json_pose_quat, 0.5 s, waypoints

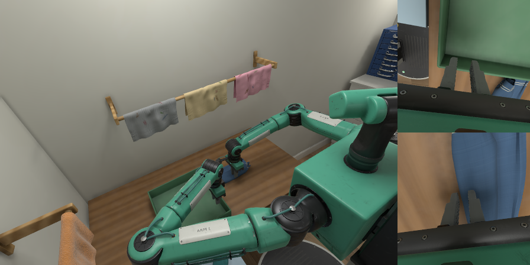R 534 103 823, 1 0 -100, 100 -2 1, 16. L 397 311 913, 0 0 -100, 100 -2 0, 22. Base. Camera -103 559 1730, 74 -32 -60, -48 -87 -13
{"right": {"position": [0.534, 0.103, 0.823], "rotation": [0.001, 0.715, 0.700, 0.003], "gripper": 0.016}, "left": {"position": [0.397, 0.311, 0.913], "rotation": [0.002, 0.716, 0.699, 0.001], "gripper": 0.022}, "base": [0.000, 0.000, 0.000]}

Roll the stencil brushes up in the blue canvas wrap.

{"right": {"position": [0.534, 0.102, 0.816]}}
